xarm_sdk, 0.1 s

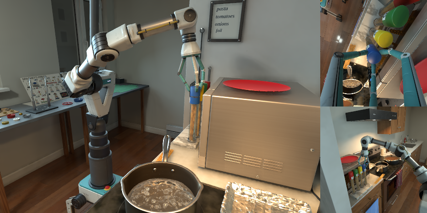R 704 -118 1200, 19 -1 -98, 98 -2 19, 38, tips 0 -26 198, 22 13 199, -22 12 199. Base. Camera 949 -994 1384, -41 86 -29, 90 44 2
arm.set_servo_cartesian([703.5, -118.1, 1200.3, 168.8, 0.2, 89.1])
arm.set_gripper_position(186)
arm.move_thumb(0.0, -25.6, 198.2)
arm.move_index(22.3, 13.3, 199.1)
arm.move_middle(-21.8, 12.4, 198.6)
base.move(0.0, 0.0, 0.0)

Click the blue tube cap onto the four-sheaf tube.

arm.set_servo_cartesian([703.6, -118.0, 1195.1, 168.9, 0.1, 89.1])
arm.set_gripper_position(113)
arm.move_thumb(0.0, 0.5, 189.6)
arm.move_index(-11.6, -8.0, 184.1)
arm.move_middle(11.0, -6.4, 184.3)
base.move(0.1, 0.0, 0.0)
